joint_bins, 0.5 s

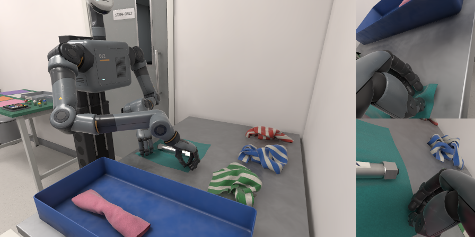R joints 25 31 -34 90 47 -56 -11, 610 -120 816, 1 1 -100, 70 71 2, 2, tips 17 42 120, 25 59 123, 6 62 123, -14 61 121. L joints 15 16 -67 109 -2 -67 32, 386 -117 816, 5 2 -100, -71 71 -2, 11, tips 17 -35 122, 25 -62 124, 6 -63 124, -14 -60 121. Torso joints 692. Base. Camera 920 -754 1260, -45 83 -32, 88 48 0

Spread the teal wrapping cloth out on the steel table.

128 128 128 128 128 128 128 18 128 132 127 128 125 128 128 124 127 128 124 128 128 128 128 128 128 128 128 0 129 117 124 127 136 125 128 132 127 128 130 128 128 128 128 128
